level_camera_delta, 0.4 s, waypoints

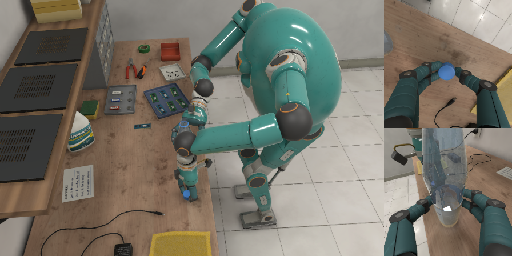R -39 866 832, -29 43 -86, -95 -1 32, 49, tips 0 -35 145, 12 32 146, -12 31 146. L -30 936 683, 0 100 -1, 40 -1 -92, 23, tips 0 20 145, 12 -19 146, -12 -21 146. Camera 965, -1 68 73, 100 2 0

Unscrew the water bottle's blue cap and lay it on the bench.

R500500500499500500485t500515497i500488497m500486497 L500514500501500501484t500486495i500509497m500513496
